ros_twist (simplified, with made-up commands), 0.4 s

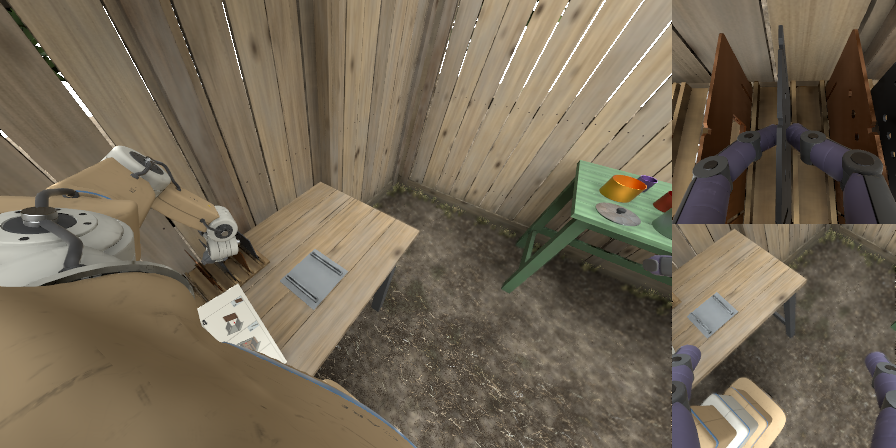R 363 -169 615, 49 47 -73, 62 -78 -8, 126, tips 0 -74 146, 0 74 147. L 208 677 120, 1 67 -74, 100 -2 -1, 1, tips 0 9 146, 0 -8 147. Base. Head 36 46. Camera 79 49 772, 56 41 -72, 59 -81 0

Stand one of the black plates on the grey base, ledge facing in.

right_twist: {linear: {x: 0.000, y: 0.000, z: 0.000}, angular: {x: 0.00, y: 0.00, z: 0.00}}
right_gripper: {position: 0.126}
right_thumb: {thumb_x: 0.000, thumb_y: 0.000, thumb_z: 0.000}
right_index: {index_x: 0.000, index_y: 0.000, index_z: 0.000}
left_twist: {linear: {x: 0.002, y: 0.000, z: 0.011}, angular: {x: 0.00, y: 0.00, z: 0.00}}
left_gripper: {position: 0.000}
left_thumb: {thumb_x: 0.000, thumb_y: -0.052, thumb_z: -0.035}
left_index: {index_x: 0.000, index_y: 0.072, index_z: -0.054}
cmd_vel: {linear: {x: 0.000, y: 0.000}, angular: {z: 0.000}}
head: {pan: 0.00, tilt: 0.00}
